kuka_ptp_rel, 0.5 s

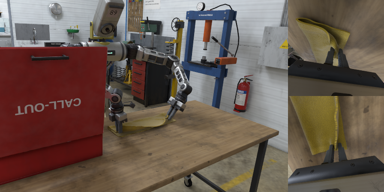R joints 82 26 -110 83 -82 61 -40, 448 -85 31, -12 18 -98, 99 6 -11, 14. L joints 70 59 -98 80 118 -61 -77, 433 277 33, -10 -50 -86, 99 6 -15, 15. Torso joints 448. Base. Camera 1470 -650 573, -78 55 -28, 56 83 5

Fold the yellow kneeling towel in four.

R: PTP_REL {A1 0.60, A2 0.06, A3 -0.98, A4 1.24, A5 -5.85, A6 -4.23, A7 3.03}
R: GRIP(40.0)
L: PTP_REL {A1 -1.20, A2 0.96, A3 1.43, A4 0.87, A5 -1.92, A6 5.50, A7 -2.68}
L: GRIP(40.4)
